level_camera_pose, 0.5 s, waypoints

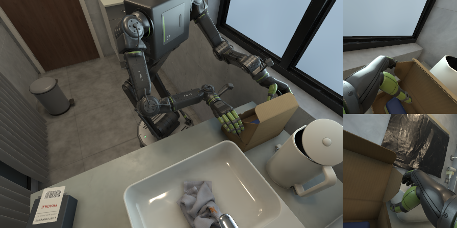R 259 605 424, 47 53 -71, -6 -78 -62, 74, tips 15 2 124, 20 92 125, 4 91 125, -13 92 121, -27 90 109. L 462 576 519, 9 62 -78, -99 0 -12, 96, tips 15 13 123, 20 -106 124, 4 -106 125, -13 -107 122, -28 -103 103. Base. Camera 742, -1 77 64, 100 2 0
R565651356547553429494422438074t500500500i500500500m500500500r500500500l500500500 L616644380509562422401500488096t500500500i500500500m500500500r500500500l500500500 B500500500

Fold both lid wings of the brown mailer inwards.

R570652361559553439523417450073t500500501i502497501m500499500r500499501l499502499 L605644380494562421400500507096i502503501l500498499
